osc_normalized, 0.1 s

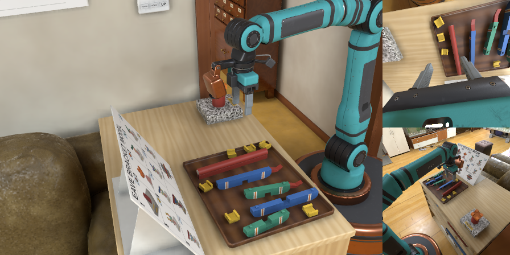R 621 126 205, 0 -1 -100, -5 100 -1, 68. Camera 1067 1052 764, -24 -82 -53, -95 32 -6

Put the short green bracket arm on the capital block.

[0.028, 0.165, -0.026, -0.001, 0.000, 0.021, -0.24]
